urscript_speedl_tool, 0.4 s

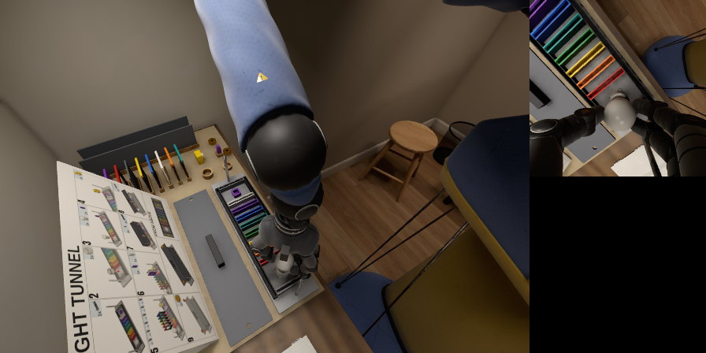R 47 556 203, -1 100 -1, 97 0 -23, 34, tips 0 -28 176, 15 29 178, -15 28 178. Base. Camera 663, 1 78 62, 100 -1 0

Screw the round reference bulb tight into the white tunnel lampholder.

speedl(in_tool([-0.001, 0.000, 0.000, 0.00, 0.00, 0.29]), a=5)
rq_move(189)
set_thumb([0.000, -0.031, 0.008])
set_index([0.000, 0.027, 0.005])
set_middle([0.000, 0.028, 0.007])
set_base([0.000, 0.000, 0.000])
